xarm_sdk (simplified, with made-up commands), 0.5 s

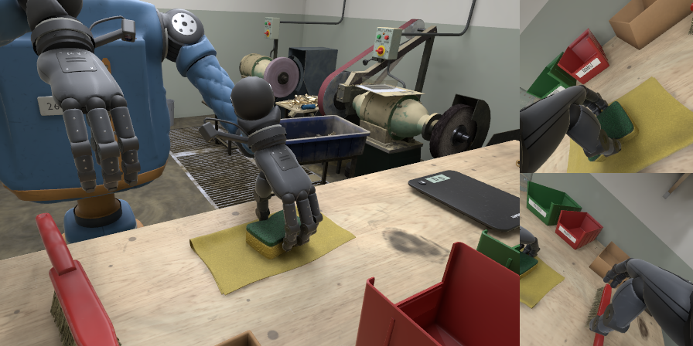R 575 -2 180, 9 1 -100, 99 10 9, 70, tips 17 3 123, 27 90 124, 6 90 125, -16 90 121. L 596 235 29, 0 0 -100, -99 -16 0, 52, tips 17 -12 124, 27 -81 125, 6 -79 125, -15 -76 122. Camera 1002 -42 360, -78 46 -42, 48 87 4
right.set_servo_cartesian([575.4, -1.8, 180.0, 174.7, -0.1, 95.8])
right.set_gripper_position(622)
right.move_thumb(16.9, 3.3, 123.4)
right.move_index(27.5, 89.8, 124.5)
right.move_middle(5.6, 90.3, 124.9)
right.move_ring(-16.4, 89.9, 121.4)
left.set_servo_cartesian([596.4, 234.7, 28.7, 180.0, 0.0, -80.9])
left.set_gripper_position(458)
left.move_thumb(17.2, -11.7, 124.0)
left.move_index(26.6, -80.6, 125.1)
left.move_middle(5.6, -79.2, 124.6)
left.move_ring(-15.1, -75.7, 121.6)

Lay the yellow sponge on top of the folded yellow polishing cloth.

right.set_servo_cartesian([575.3, -1.6, 180.1, 174.7, 0.0, 95.8])
right.set_gripper_position(621)
right.move_thumb(17.0, 3.4, 123.4)
right.move_index(27.7, 89.8, 124.2)
right.move_middle(5.6, 90.4, 124.8)
right.move_ring(-16.8, 90.1, 121.4)
left.set_servo_cartesian([597.0, 235.2, 47.1, 179.9, -0.2, -80.8])
left.set_gripper_position(819)
left.move_thumb(16.5, 8.9, 122.7)
left.move_index(28.9, -101.0, 124.4)
left.move_middle(5.6, -102.2, 124.1)
left.move_ring(-17.1, -102.1, 121.5)
